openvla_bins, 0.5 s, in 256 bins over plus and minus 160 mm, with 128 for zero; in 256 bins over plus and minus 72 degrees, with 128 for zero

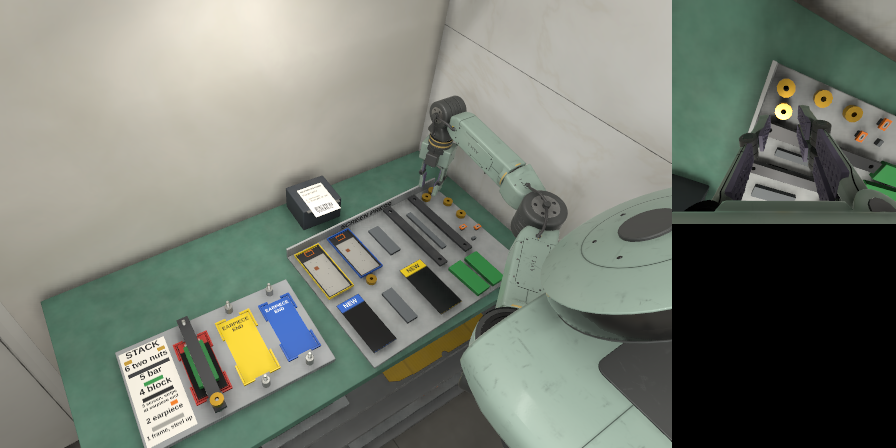R 270 -115 1415, -4 68 73, 84 42 -34, 34. Base. Camera 1021, 4 -68 -73

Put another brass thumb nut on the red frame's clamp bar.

127 136 137 127 150 152 73 128 128 128
